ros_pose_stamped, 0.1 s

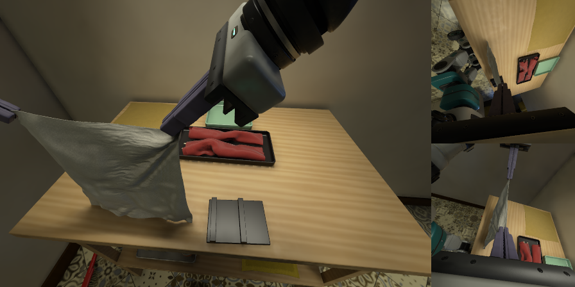R 352 96 287, 12 69 -71, 98 1 18, 2. L 348 369 295, 14 -64 -75, 98 1 17, 1. Base. Head 6 43. Camera 152 8 440, 73 7 -68, 10 -100 0
right_pose: {position: {x: 0.3519, y: 0.0958, z: 0.2874}, orientation: {x: -0.626, y: -0.682, z: -0.318, w: 0.205}}
right_gripper: {position: 0.0018}
left_pose: {position: {x: 0.3481, y: 0.3689, z: 0.2947}, orientation: {x: 0.678, y: 0.645, z: -0.181, w: 0.301}}
left_gripper: {position: 0.0011}
base: {forward: 0.0000, left: 0.0000, turn_left: 0.000}
head: {pan: 0.099, tilt: 0.751}

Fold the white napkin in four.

right_pose: {position: {x: 0.3652, y: 0.0960, z: 0.2728}, orientation: {x: -0.628, y: -0.681, z: -0.315, w: 0.207}}
right_gripper: {position: 0.0000}
left_pose: {position: {x: 0.3613, y: 0.3693, z: 0.2803}, orientation: {x: 0.677, y: 0.646, z: -0.184, w: 0.300}}
left_gripper: {position: 0.0000}
